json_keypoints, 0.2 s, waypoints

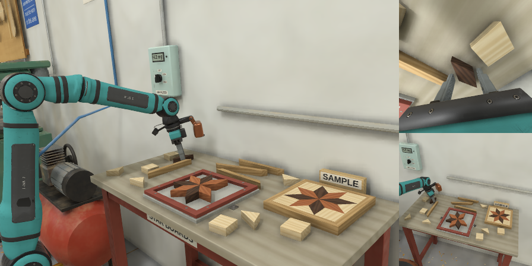R 689 212 880, 21 -4 -98, 20 98 0, 51. Camera 397 -1138 1291, 26 94 -22, 96 -29 -7
{"arm": {"points": [664.0, 217.5, 997.3, 681.9, 177.6, 880.0, 696.4, 247.3, 880.1]}}

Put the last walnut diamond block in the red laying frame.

{"arm": {"points": [690.4, 213.4, 1001.5, 684.7, 178.2, 881.5, 699.2, 247.9, 881.5]}}
